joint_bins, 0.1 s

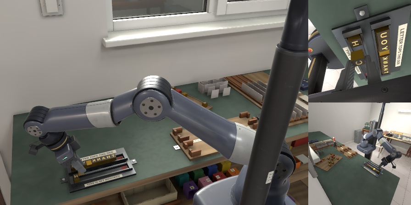R joints -63 68 34 -11 100 152, 356 490 69, 1 -41 -91, 100 2 0, 23. Torso joints 410. Base. Camera -387 526 728, 80 -32 -50, -36 -93 1

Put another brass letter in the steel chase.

128 128 128 128 128 128 0 128 128 128 128
